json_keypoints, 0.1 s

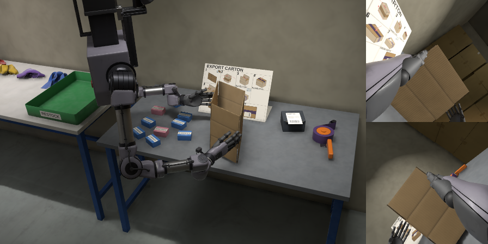R 448 -182 970, 16 98 14, 98 -18 12, 30, tips 55 104 74, 30 143 97, 5 154 101, -20 145 97, -44 120 88. L 449 152 970, 14 -98 14, -98 -15 -12, 29, tips 55 -104 74, 30 -141 100, 5 -154 101, -20 -145 97, -44 -122 85. Base. Camera 37 -1691 2043, 14 83 -54, 98 -20 -7
{"right": {"points": [428.6, -299.6, 952.8, 423.8, -177.9, 966.7, 472.3, -186.8, 972.6], "thumb": [55.3, 103.9, 74.1], "index": [30.3, 143.2, 97.0], "middle": [5.0, 154.0, 101.0], "ring": [-20.1, 144.9, 96.8], "little": [-43.8, 119.9, 88.2]}, "left": {"points": [432.7, 270.2, 953.2, 425.0, 148.7, 966.7, 472.9, 156.2, 972.5], "thumb": [55.4, -103.7, 74.1], "index": [29.9, -140.6, 100.5], "middle": [5.0, -154.3, 100.9], "ring": [-20.2, -145.1, 96.8], "little": [-44.2, -121.7, 85.0]}, "base": [0.0, 0.0, 0.000]}

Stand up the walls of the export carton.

{"right": {"points": [429.3, -294.0, 946.6, 424.2, -172.5, 960.6, 471.9, -180.9, 966.5], "index": [30.2, 143.3, 96.9], "middle": [5.0, 152.3, 103.3], "ring": [-20.1, 143.8, 98.9], "little": [-44.3, 122.1, 85.3]}, "left": {"points": [433.2, 264.6, 947.5, 424.1, 143.1, 960.9, 473.4, 150.4, 967.0], "index": [30.1, -143.6, 96.3], "middle": [5.0, -157.1, 94.8], "ring": [-19.8, -144.4, 98.1], "little": [-44.4, -121.6, 85.0]}}
